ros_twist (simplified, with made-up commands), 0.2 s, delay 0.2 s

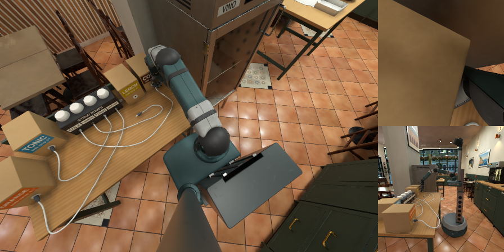R 717 39 860, 17 59 -79, -12 -78 -61, 11, tips 12 39 122, 23 65 126, 5 64 126. Base. Camera -12 142 1644, 34 -19 -92, -50 -87 0

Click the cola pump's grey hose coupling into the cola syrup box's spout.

twist: {linear: {x: -0.028, y: -0.013, z: -0.014}, angular: {x: 0.01, y: 0.07, z: -0.01}}
gripper: {position: 0.000}
thumb: {thumb_x: 0.000, thumb_y: 0.000, thumb_z: 0.000}
index: {index_x: 0.000, index_y: 0.000, index_z: 0.000}
middle: {middle_x: 0.000, middle_y: 0.000, middle_z: 0.000}
cmd_vel: {linear: {x: 0.000, y: 0.000}, angular: {z: 0.00}}
